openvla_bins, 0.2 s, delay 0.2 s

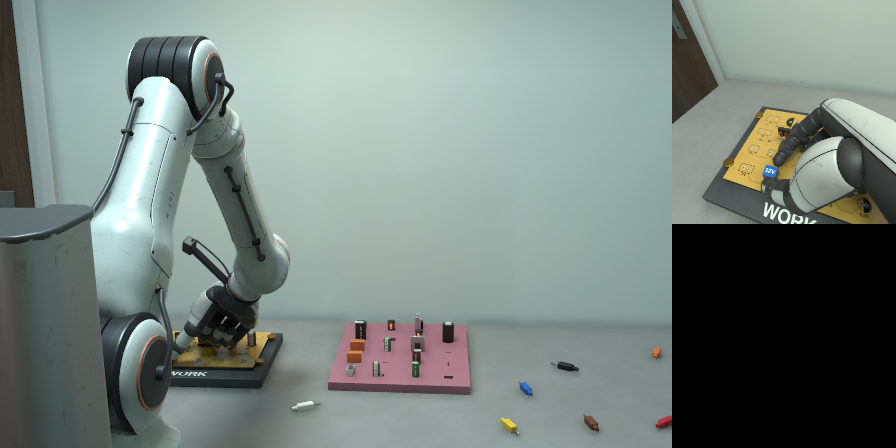R -282 231 1466, -60 78 15, 6 -15 99, 6, tips 30 44 177, 30 86 177, 8 57 91, -14 53 83, -30 54 77. Base. Camera 593, -3 -97 -23

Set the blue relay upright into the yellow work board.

129 125 127 128 128 128 11 128 128 128 129 130 128 128 128 128 128 128 128 128 128 128 128 128 128
